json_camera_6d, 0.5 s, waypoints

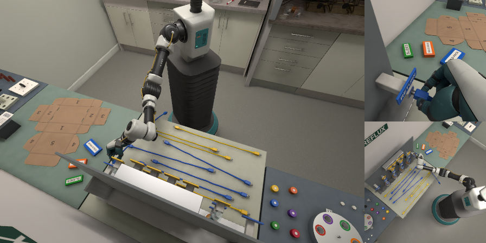R -325 190 798, -12 90 41, -95 -22 22, 2, tips 15 37 123, 15 61 125, 7 45 62, -10 43 56, -22 42 51. Base. Camera 1679, -4 -57 -82
{"arm": {"position": [-0.325, 0.190, 0.798], "rotation": [-0.293, 0.361, -0.885, -0.949, -0.225, 0.223], "gripper": 0.002, "thumb": [0.015, 0.037, 0.123], "index": [0.015, 0.061, 0.125], "middle": [0.007, 0.045, 0.062], "ring": [-0.010, 0.043, 0.056], "little": [-0.022, 0.042, 0.051]}, "base": [0.000, 0.000, 0.000]}

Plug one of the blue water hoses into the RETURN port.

{"arm": {"position": [-0.325, 0.196, 0.790], "rotation": [-0.283, 0.356, -0.891, -0.952, -0.217, 0.215], "gripper": 0.000, "thumb": [0.020, 0.061, 0.112], "index": [0.020, 0.034, 0.112], "middle": [0.007, 0.045, 0.063], "ring": [-0.010, 0.043, 0.055], "little": [-0.021, 0.042, 0.051]}, "base": [0.000, 0.000, 0.000]}
